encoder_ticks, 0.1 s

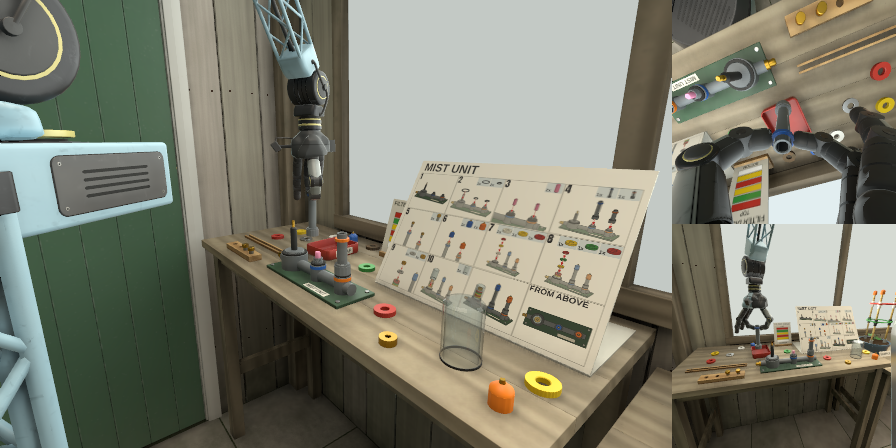R joints 11 37 -1 108 1 35 -41, 679 -128 165, 0 0 -100, 87 48 0, 22, tips 0 -25 157, 30 94 176, 0 20 159, -30 101 174. Torso joints 545. Camera -216 -460 312, 93 28 -23, 28 -96 -1
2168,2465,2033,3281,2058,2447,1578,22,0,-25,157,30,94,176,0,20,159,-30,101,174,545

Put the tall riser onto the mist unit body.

2238,2445,2101,3314,1995,2439,1336,7,0,-15,153,30,94,176,0,2,150,-30,99,174,544
